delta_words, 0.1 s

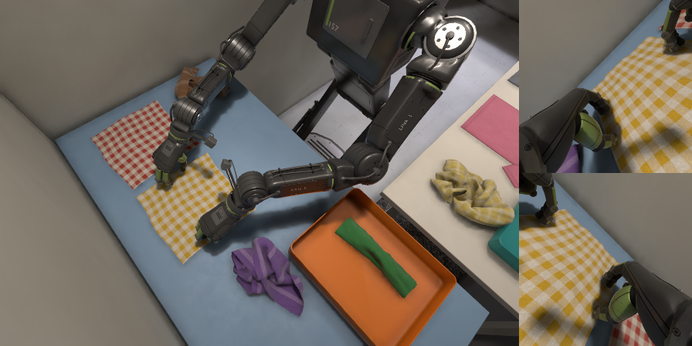R -222 810 412, -3 100 -3, -63 -4 -78, 45, tips 15 17 125, 24 76 125, 6 77 125, -10 40 66, -21 39 59. L -86 811 241, -2 100 -1, 86 3 51, 45, tips 15 -17 124, 24 -77 125, 6 -77 125, -10 -40 66, -21 -39 60. Base. Camera 830, 5 88 46, 100 -5 0

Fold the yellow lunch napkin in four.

R down 4 tipaway 0 close 1t500500500i500500500m500500500r500500500l501500500 L down 4 tipaway 0 close 1t500500500i500500500m500500500r500500500l500500500 B500500500
